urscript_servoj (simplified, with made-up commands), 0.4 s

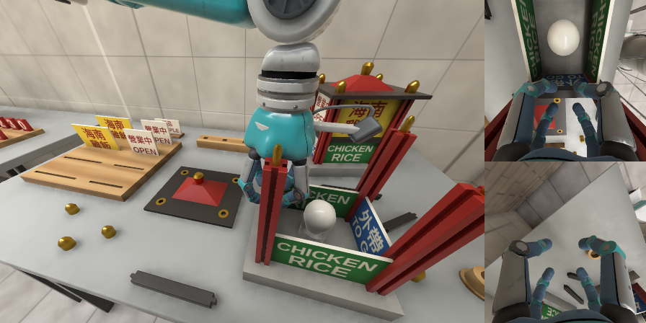R joints 81 88 -101 114 -89 60 120, 388 -417 130, 1 0 -100, -19 98 0, 55, tips 0 -34 123, 34 0 123, 0 34 123, -34 0 123. L joints 85 27 -85 108 -97 78 -37, 345 24 130, -1 -1 -100, -70 -71 2, 36, tips 0 25 123, 24 0 123, 0 -25 123, -25 0 123. Torso joints 418. Base. Head 15 35. Camera 162 23 307, 79 21 -58, 26 -97 0
right: servoj([1.4112, 1.5375, -1.7615, 1.9921, -1.5552, 1.0435, 2.0922])
right: rq_move(144)
right: set_thumb([0.000, -0.034, 0.123])
right: set_index([0.034, 0.000, 0.123])
right: set_middle([0.000, 0.034, 0.123])
right: set_ring([-0.034, 0.000, 0.123])
left: servoj([1.4760, 0.4732, -1.4817, 1.8820, -1.6984, 1.3651, -0.6391])
left: rq_move(181)
left: set_thumb([0.000, 0.025, 0.123])
left: set_index([0.024, 0.000, 0.123])
left: set_middle([0.000, -0.025, 0.123])
left: set_ring([-0.025, 0.000, 0.123])
set_torso([0.418])
set_base([0.000, 0.000, 0.0000])
set_head([0.2614, 0.6117])

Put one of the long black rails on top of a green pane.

left: servoj([1.6099, 0.5520, -1.3401, 1.9399, -1.5073, 1.4800, -0.6417])
left: rq_move(180)
left: set_index([0.025, 0.000, 0.123])
left: set_ring([-0.026, 0.000, 0.123])
set_base([0.000, 0.000, 0.0003])
set_head([0.2598, 0.6117])
